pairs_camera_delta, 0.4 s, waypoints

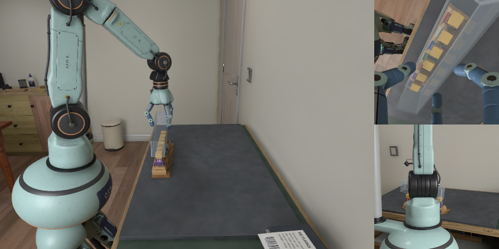R -101 -7 985, 2 93 36, 100 -2 0, 66, tips 0 -45 147, 34 20 146, -33 20 146. Base. Camera 529, -2 -93 -36

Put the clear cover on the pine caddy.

position x=+0 y=+16 z=+7 rotation rx=-5.1 ry=+2.2 rz=-1.9 grip=-15 thumb thumb_x=+0 thumb_y=+12 thumb_z=-2 index index_x=-2 index_y=-9 index_z=-1 middle middle_x=+2 middle_y=-8 middle_z=-1 | base forward=+0 left=-1 turn_left=+0.0
